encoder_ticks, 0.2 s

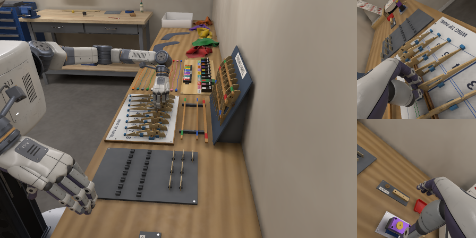R joints 79 88 -50 120 -96 84 -148, 450 -396 263, 0 -1 -100, 100 0 0, 96, tips 15 -12 123, 21 106 124, 4 106 125, -13 107 122, -28 104 102. L joints 58 62 -56 80 114 -83 -79, 522 348 43, -1 -6 -100, 1 100 -6, 0, tips 15 -40 124, 24 -54 125, 7 -53 125, -10 -42 56, -22 -42 51. Torso joints 668. Base. Camera 691 -707 646, -6 84 -54, 100 7 1
2951,3045,1477,3419,957,3006,368,96,15,-12,123,21,106,124,4,106,125,-13,107,122,-28,104,102,2704,2755,1409,2958,3350,1099,1152,0,15,-40,124,24,-54,125,7,-53,125,-10,-42,56,-22,-42,51,668,0,0,2048

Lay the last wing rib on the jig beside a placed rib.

2951,3045,1477,3419,957,3006,368,96,15,-12,123,21,106,124,4,106,125,-13,107,122,-28,104,102,2698,2754,1408,2956,3348,1104,1147,1,17,-53,119,22,-47,122,6,-47,122,-11,-42,57,-21,-41,52,668,0,0,2048
